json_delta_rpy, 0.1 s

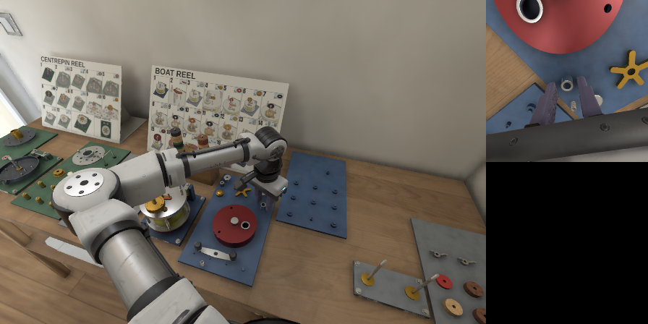R 673 99 38, 0 0 -100, 42 91 0, 29. Base. Head 18 43. Camera 249 26 599, 70 23 -68, 31 -95 0

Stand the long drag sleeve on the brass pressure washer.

{"arm": {"position": {"x": -0.3, "y": 0.1, "z": -3.9}}}
